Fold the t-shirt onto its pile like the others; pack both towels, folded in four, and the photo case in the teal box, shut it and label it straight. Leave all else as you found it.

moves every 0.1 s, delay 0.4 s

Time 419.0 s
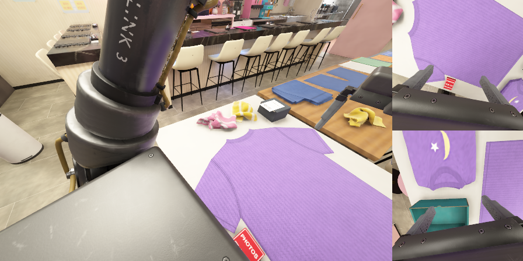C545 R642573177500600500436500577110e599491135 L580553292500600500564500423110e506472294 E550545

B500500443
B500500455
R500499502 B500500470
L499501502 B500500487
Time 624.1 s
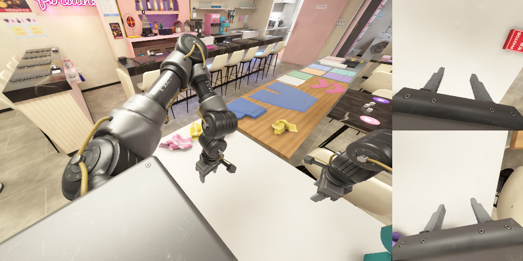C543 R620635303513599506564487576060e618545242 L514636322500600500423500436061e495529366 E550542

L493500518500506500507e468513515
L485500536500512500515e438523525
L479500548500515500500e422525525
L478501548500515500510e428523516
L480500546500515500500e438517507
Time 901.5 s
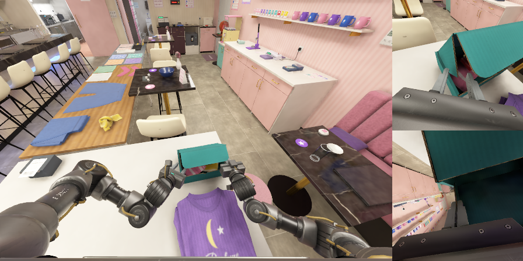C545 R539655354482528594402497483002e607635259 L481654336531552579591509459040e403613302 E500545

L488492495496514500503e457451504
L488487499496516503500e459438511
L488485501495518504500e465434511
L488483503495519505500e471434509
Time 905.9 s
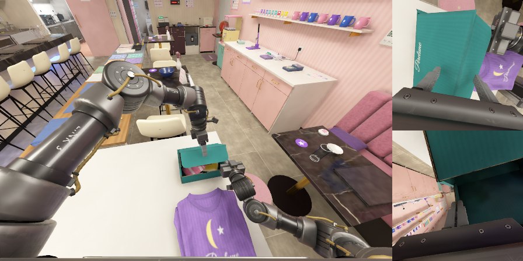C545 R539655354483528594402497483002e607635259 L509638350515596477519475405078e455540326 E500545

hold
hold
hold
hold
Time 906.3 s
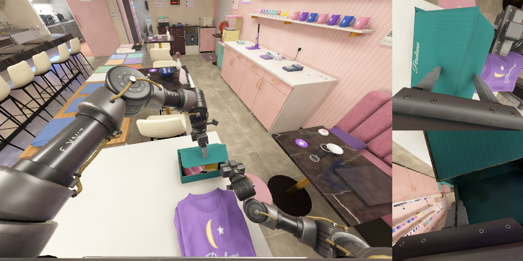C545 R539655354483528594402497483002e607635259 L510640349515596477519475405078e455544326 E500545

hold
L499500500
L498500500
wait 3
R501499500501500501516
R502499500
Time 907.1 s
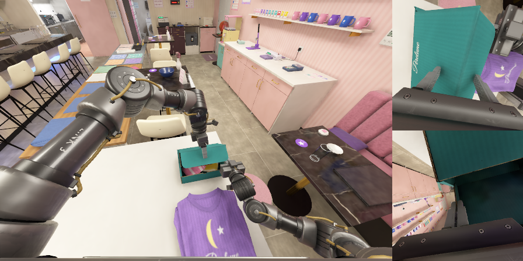C545 R539655354482528594402497483002e607635259 L509641349515596478519475405078e455544326 E500545

hold
hold
R500500500500500500500 L500500499
hold
hold
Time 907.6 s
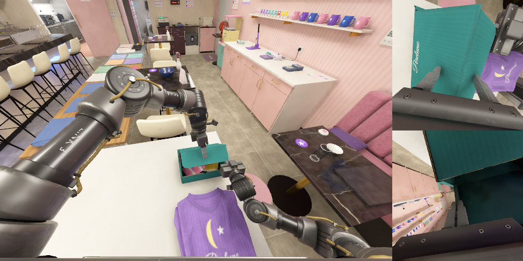C545 R540655354482528594402497483008e608635259 L509641349515596478519475405078e455544326 E500545

R500500500
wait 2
R501499491
R502497483
R504496478
R504493479
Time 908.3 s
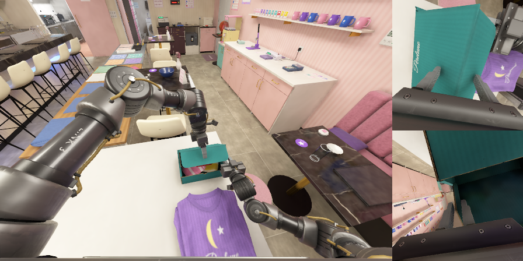C545 R540655354482528595402497483018e608635258 L509641349515596478519475405078e455544326 E500545

R505492480
R508490481499499499500
R519488482496497494500
R530485484492494490500
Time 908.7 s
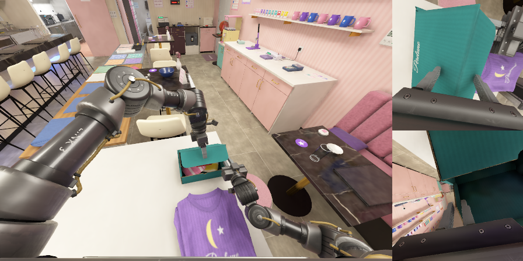C545 R541654348482528594402497483018e609635255 L509641349515596478519475405078e455544326 E500545

R536484490490491488500e557454512
R536484496489490488500e562438522
R532485501490489488500
R528486503491489489500
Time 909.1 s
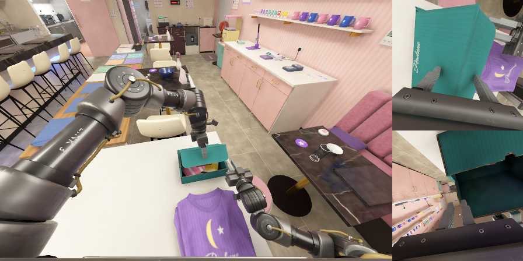C545 R545650341482530593402499481018e615633249 L509641349515596478519475405078e455544326 E500545

R526487504491488490500
R525489504491487492500
R525490503491486492500
R524491502492486493500
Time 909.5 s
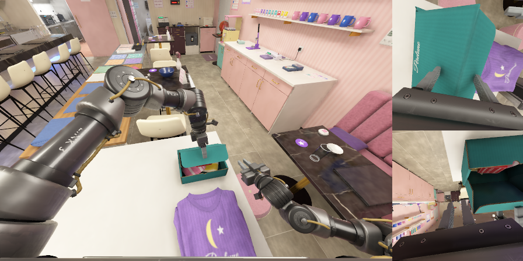C545 R558643338476546585406511467018e637611256 L509640349515596478519475405078e455543326 E500545

R522491502493485494500 L500500500
R519492502493485495500
R513494501495490496500
hold
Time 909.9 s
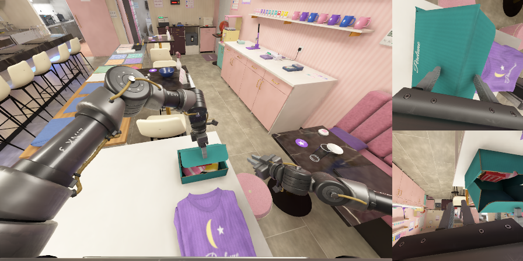C545 R568638339469558575415518450018e650585261 L509640349515596477519475405078e455543326 E500545

hold
hold
hold
hold
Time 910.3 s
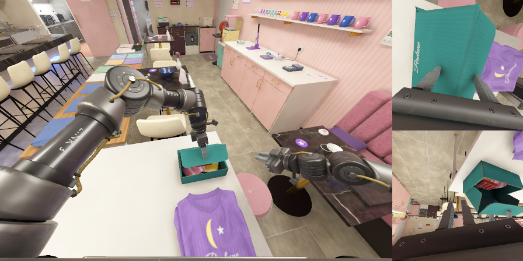C545 R576635340461567563427519434018e654574260 L509640349515596477519475405078e455544326 E500545

L500505497507500501495
L501510495514500503492
R499500500 L501512493517500504500
L501512495517500503495
L501512496516500503500
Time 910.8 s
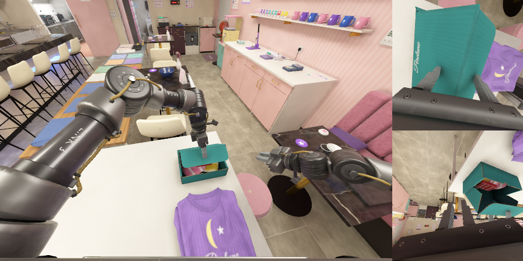C545 R576635340461567563428519434018e654574260 L509640349515596478519476405078e455544326 E500545

L501511497516500503494
L500511498515500503500
L500511498515500503496e509509499
L500512498515500503500e508517500
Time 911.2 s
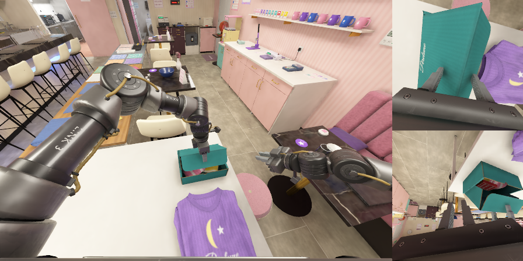C545 R576635340461567563428519434018e653574260 L510645347510599501520499402066e453542327 E500545

L500511498515500503495e509521500
L500510500514500503500e510520499
L500509500513500503500e510522499
L500506500508500502500
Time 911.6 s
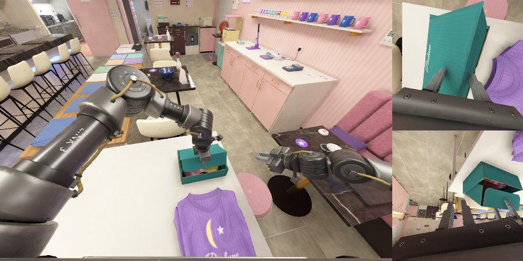C545 R575635340461567563428519434018e653574260 L510649346506597523519521404056e456543326 E500545

hold
hold
hold
L499505500503500501500
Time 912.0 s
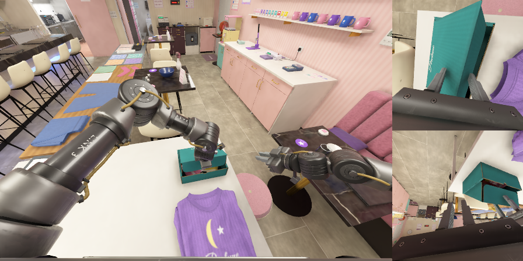C545 R576635340461567563428519434018e653574260 L510653346503591540518539410052e460551326 E500545

L500509499506500501500e506514498
L500511498507500502500e507518499
L500511498507500502500e507521497
L500510498507500502500e511517495
L500510497507500501500e513513494
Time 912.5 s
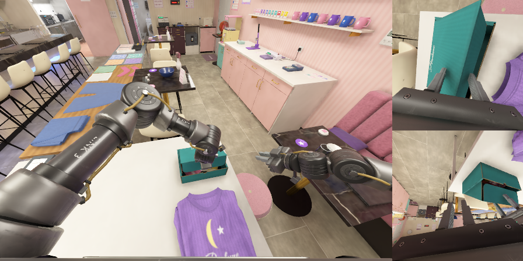C545 R576635340461567563428519434018e654574260 L510654345502590544518543411052e461553325 E500545

L500511497508500501500
L500510497506500501505
L501507497498500500500e495510501
L501503496489500498510e477509507
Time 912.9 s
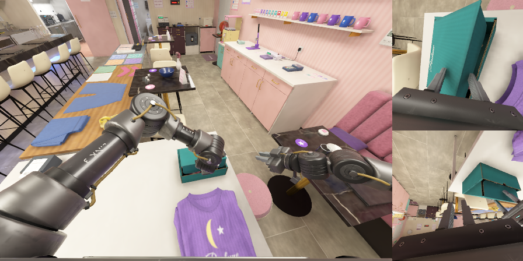C545 R576635340461567563428519434018e653574260 L510658345500585553517552416052e464560324 E500545

L500501496484500496500
L500501495483500496504
L501501495483500496500
L502502494484500496504
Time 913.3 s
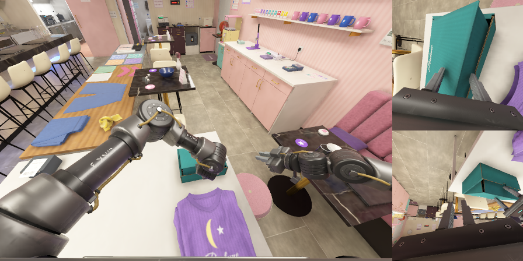C545 R575635340461567563428519434018e653574260 L510661343499584555517554418062e467564323 E500545

L502504494485500497500
L501505494487500497500
L500504497492500498500
R500500500 L500502498
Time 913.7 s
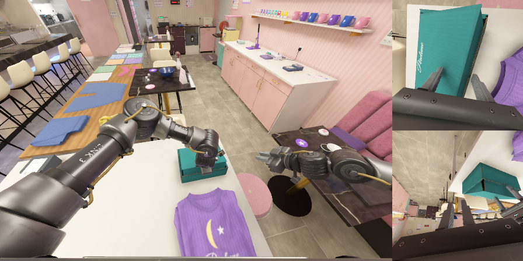C545 R576635340461567563428519434018e654574260 L511661341503594535519534408071e458565326 E500545

hold
hold
L500504499497500499500
L500507498494500499500
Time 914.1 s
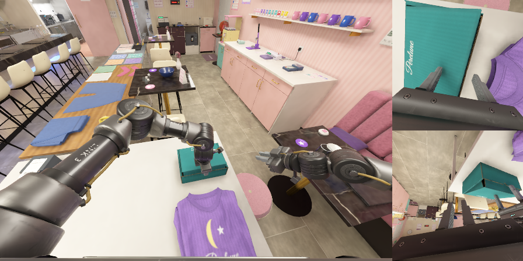C545 R576635340461567563428519434018e654574260 L511662340506598521520520404071e453566326 E500545

L500510498493500499500
L500510499494500499500
L500510499496500499500
L500508500497500499500
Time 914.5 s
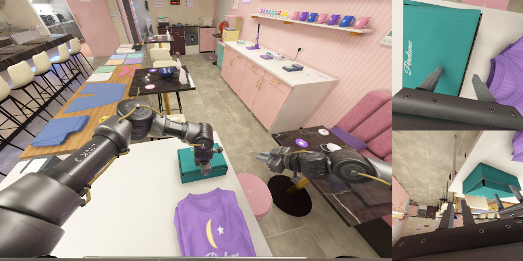C545 R576635340461567563428519434018e653574260 L511663339507598519520517404071e452566327 E500545

L500507500
L500505500
hold
L500502500
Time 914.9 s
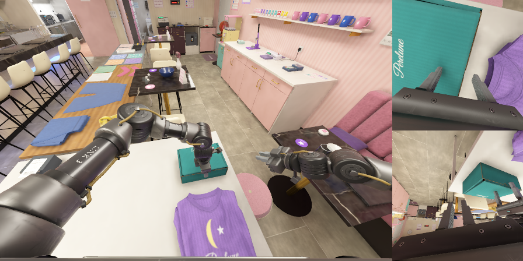C545 R576635340461567563428519434018e654574260 L511667339508599512520510403071e452569326 E500545

hold
hold
hold
L499491500
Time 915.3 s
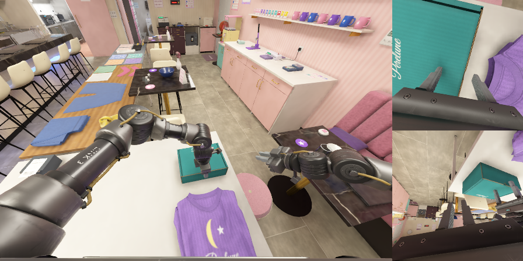C545 R576635340461567563428519434018e653574260 L511668339508599511520509402071e452571326 E500545

L499482500
L500477501e498482503
L500478500e500480503
L499479500e497484502
L495481500500500500497e492487502
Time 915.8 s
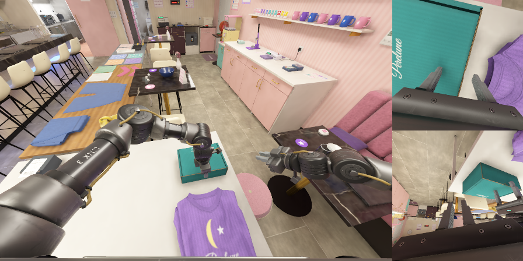C545 R576635340461567563428519434018e653574260 L511666339508599511520509402071e452570326 E500545

L484481502502499501500e484486503
L470483503503498501494e474485505
Re501501500 L456483504504498501500e462483505
L447483505505498502496
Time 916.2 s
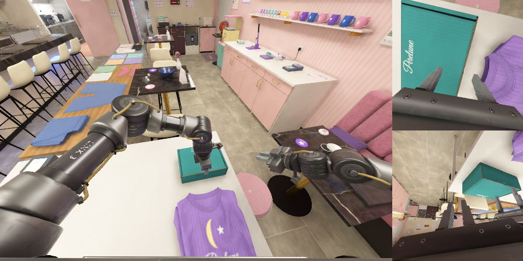C545 R576635340461567563428519434018e653574260 L511658339508599511520509402071e450564327 E500545

L442484505506497502500
L441489502506497502500
L445491501506497502500
L449494500505498503496
